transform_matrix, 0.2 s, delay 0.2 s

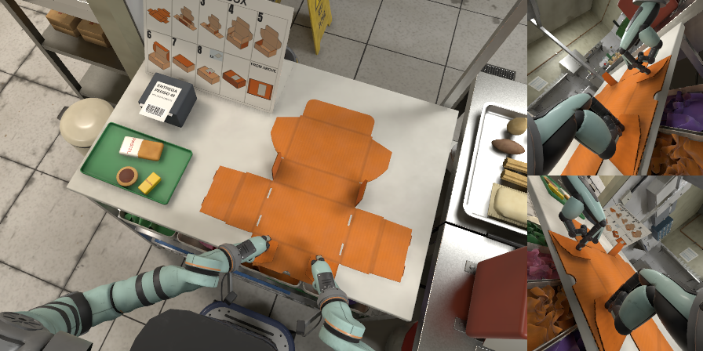R 355 -139 21, 27 14 -95, 84 45 31, 0, tips 18 37 68, 15 35 102, 5 37 62. L 356 -5 19, 26 -18 -95, -78 54 -31, 0, tips 18 -37 67, 14 -40 105, 5 -37 62. Base. Camera 182 -88 978, 35 15 -93, 36 -93 -2
right matrix: -0.468 0.842 0.270 0.355 0.884 0.445 0.144 -0.139 0.001 0.306 -0.952 0.021; gripper: 0.000; thumb: 0.018 0.037 0.068; index: 0.015 0.035 0.102; middle: 0.005 0.037 0.062
left matrix: -0.572 -0.779 0.259 0.356 -0.820 0.544 -0.176 -0.005 -0.003 -0.313 -0.950 0.019; gripper: 0.000; thumb: 0.018 -0.037 0.067; index: 0.014 -0.040 0.105; middle: 0.005 -0.037 0.062
base: 0.000 0.000 0.000

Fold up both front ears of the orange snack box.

right matrix: -0.468 0.842 0.269 0.356 0.884 0.445 0.144 -0.146 0.002 0.305 -0.952 0.053; middle: 0.005 0.036 0.063
left matrix: -0.572 -0.780 0.256 0.357 -0.821 0.543 -0.178 0.001 0.000 -0.312 -0.950 0.053; index: 0.014 -0.041 0.105; middle: 0.005 -0.036 0.063
